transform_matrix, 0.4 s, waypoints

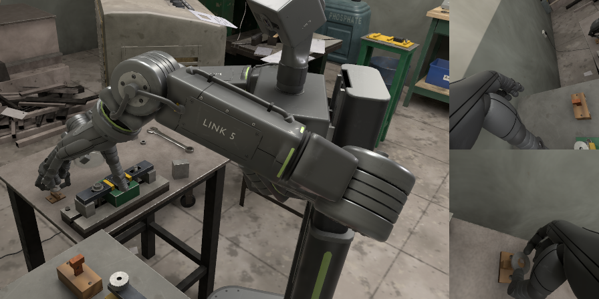R 665 35 807, 0 0 -100, 84 54 0, 14, tips 15 20 91, 15 56 92, 5 37 57, -8 33 51, -18 33 46. L 333 424 1180, 0 0 -100, -100 0 0, 81, tips 13 10 103, 18 -89 104, 3 -90 105, -11 -90 102, -24 -88 86. Base. Camera 83 873 1548, 10 -85 -52, -98 -17 8
right matrix: -0.537 0.844 -0.001 0.665 0.844 0.537 -0.002 0.035 -0.001 -0.002 -1.000 0.807; gripper: 0.014; thumb: 0.015 0.020 0.091; index: 0.015 0.056 0.092; middle: 0.005 0.037 0.057; ring: -0.008 0.033 0.051; little: -0.018 0.033 0.046
left matrix: -0.001 -1.000 -0.003 0.333 -1.000 0.001 -0.002 0.424 0.002 0.003 -1.000 1.180; gripper: 0.081; thumb: 0.013 0.010 0.103; index: 0.018 -0.089 0.104; middle: 0.003 -0.090 0.105; ring: -0.011 -0.090 0.102; little: -0.024 -0.088 0.086
base: 0.000 0.000 0.000

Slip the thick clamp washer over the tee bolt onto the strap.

right matrix: -0.263 0.965 -0.003 0.608 0.965 0.263 -0.005 0.014 -0.004 -0.004 -1.000 0.850; gripper: 0.000; thumb: 0.015 0.023 0.089; index: 0.015 0.051 0.090; middle: 0.005 0.037 0.055; ring: -0.008 0.034 0.050; little: -0.017 0.034 0.044
left matrix: 0.000 -1.000 -0.003 0.332 -1.000 0.000 -0.002 0.424 0.002 0.003 -1.000 1.181
